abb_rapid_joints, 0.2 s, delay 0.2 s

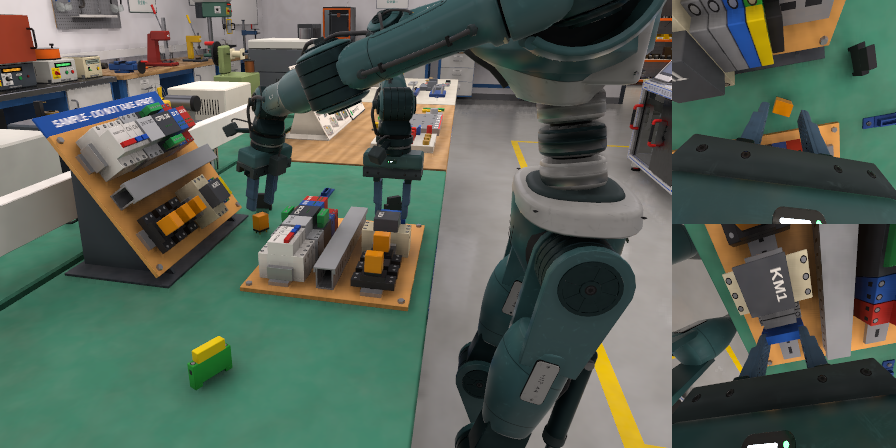R joints 77 28 -119 123 60 -69 15, 274 -86 69, 0 0 -100, 100 -2 0, 41. L joints 67 -7 -90 48 64 -67 36, 546 -77 72, 19 -8 -98, -39 -92 0, 41. Torso joints 493. Base. Camera 171 865 420, 21 -91 -37, -98 -22 0
T_ROB_R: MoveAbsJ [77.0,27.6,-118.7,122.8,59.7,-69.0,15.1], vmax, fine, tool0;
T_ROB_R: g_MoveTo 41.0;
T_ROB_L: MoveAbsJ [67.3,-6.6,-90.4,48.2,64.0,-67.0,36.2], vmax, fine, tool0;
T_ROB_L: g_MoveTo 41.4;
Set_torso [492.8];
Set_base [0.0,0.0,0.0];

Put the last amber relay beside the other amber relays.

T_ROB_R: MoveAbsJ [76.2,26.7,-118.6,121.7,59.4,-68.4,14.7], vmax, fine, tool0;
T_ROB_R: g_MoveTo 32.4;
T_ROB_L: MoveAbsJ [64.8,-7.8,-90.6,43.7,64.2,-63.5,28.6], vmax, fine, tool0;
Set_base [0.0,-0.1,0.0];
